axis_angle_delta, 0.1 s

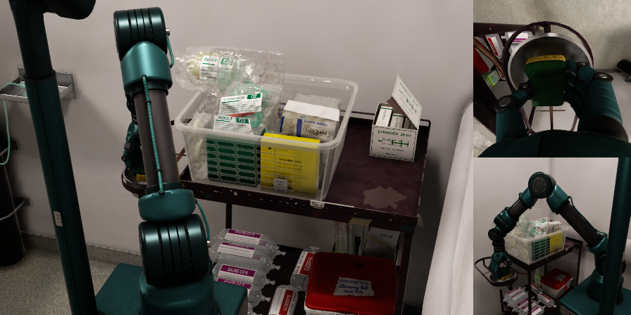R 531 293 827, 4 0 -100, 0 100 0, 44, tips 0 -35 145, 35 27 147, 12 27 147, -12 28 147, -35 27 147. Camera -924 -443 1822, 81 26 -52, 30 -95 -2

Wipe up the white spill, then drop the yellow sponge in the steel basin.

position: 0.0 0.0 0.0; gripper: 4.1; thumb: 0.0 0.2 -0.1; index: 0.0 0.3 0.0; middle: 0.0 0.2 0.0; ring: 0.0 0.2 0.0; little: 0.0 0.2 0.0
